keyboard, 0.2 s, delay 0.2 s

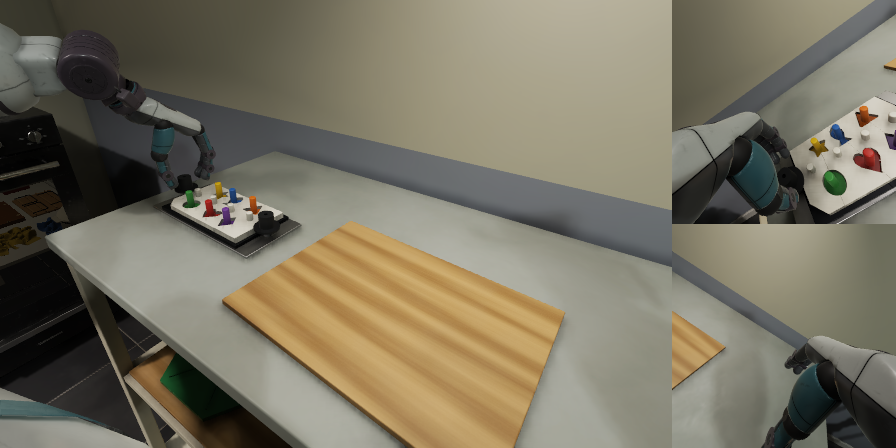R 387 130 99, 0 100 1, 60 0 80, 119, tips 21 -14 152, 30 130 154, 6 130 155. L -309 306 706, 0 100 0, -60 0 -80, 50, tips 21 -23 153, 33 -93 155, 9 -93 155. Camera 362, 1 51 86, 100 -3 0

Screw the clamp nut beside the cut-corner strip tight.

L> a2 r1 s2 x13 index 0 2 0 middle 0 2 0
